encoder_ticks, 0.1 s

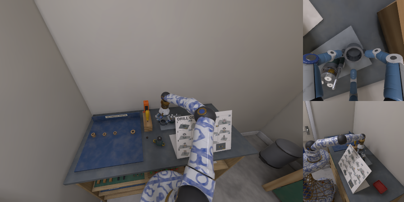R joints -143 -67 -118 74 -58 73 -3, 626 -50 63, -1 0 -100, 87 49 0, 61, tips 0 -39 140, 33 20 140, -33 19 140. Torso joints 575. Base. Camera 26 139 753, 78 -11 -61, -13 -99 0
418,1290,710,2890,1384,2877,2013,61,0,-39,140,33,20,140,-33,19,140,575,0,0,2048

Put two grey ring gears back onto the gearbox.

416,1286,708,2891,1380,2872,2014,60,0,-39,140,33,19,140,-34,19,140,575,0,0,2048
